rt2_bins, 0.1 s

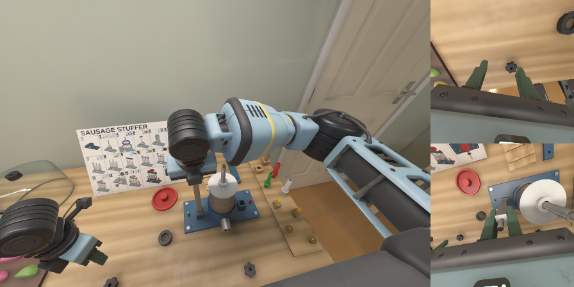R 442 -12 1006, 25 0 -97, 0 -100 0, 18. L 347 290 875, -1 0 -100, -39 -92 0, 54. Base. Head -12 40. Camera 178 -18 1362, 75 -16 -64, -21 -98 0

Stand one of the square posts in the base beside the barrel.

0 128 128 125 128 128 128 254 128 128 128 128 128 128 129 128 128 128 128 128
